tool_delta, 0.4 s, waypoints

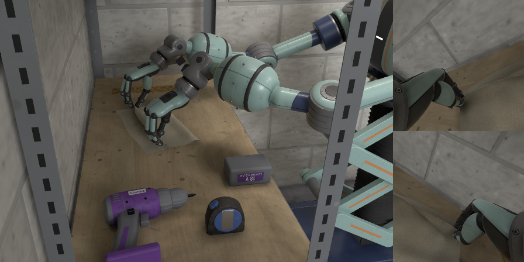R -189 510 1134, -17 96 -20, -92 -23 -32, 2, tips 15 38 123, 21 55 124, 4 56 125, -13 53 122. L -102 506 914, -13 99 -3, 86 13 49, 0, tips 15 -41 126, 22 -50 125, 4 -48 126, -12 -47 122. Camera 534, 0 47 88, 100 0 0

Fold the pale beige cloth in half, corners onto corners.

R500500500500500500515t500492501i500508501m500507501r500510500 L500500500500500500501t501483494i498510496m500504498r500500500
